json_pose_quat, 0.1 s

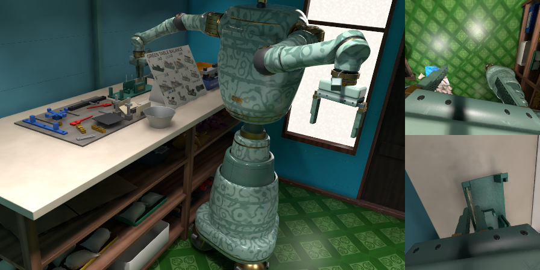R 113 -779 67, -5 -1 -100, -31 95 1, 13. L 410 554 269, 0 0 -100, 0 -100 0, 110. Base. Camera 1317 938 603, -66 -64 -39, -72 69 7
{"right": {"position": [0.113, -0.779, 0.067], "rotation": [0.027, 0.156, -0.987, -0.001], "gripper": 0.013}, "left": {"position": [0.410, 0.554, 0.269], "rotation": [0.000, -1.000, 0.000, 0.000], "gripper": 0.110}, "base": [0.000, 0.000, 0.000]}

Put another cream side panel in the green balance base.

{"right": {"position": [0.113, -0.778, 0.097], "rotation": [0.027, 0.152, -0.988, -0.002]}}
